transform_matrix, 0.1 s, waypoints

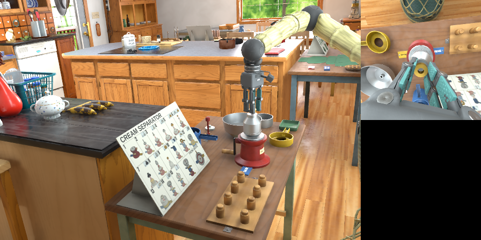R 588 -52 242, 0 0 -100, 35 94 0, 28. Base. Camera 206 1205 668, 47 -82 -34, -88 -48 -7
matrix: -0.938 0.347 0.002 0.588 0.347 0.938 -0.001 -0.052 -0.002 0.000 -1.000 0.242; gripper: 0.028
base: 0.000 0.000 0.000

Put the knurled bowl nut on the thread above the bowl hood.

matrix: -0.938 0.347 0.002 0.588 0.347 0.938 -0.001 -0.052 -0.002 0.000 -1.000 0.239; gripper: 0.019
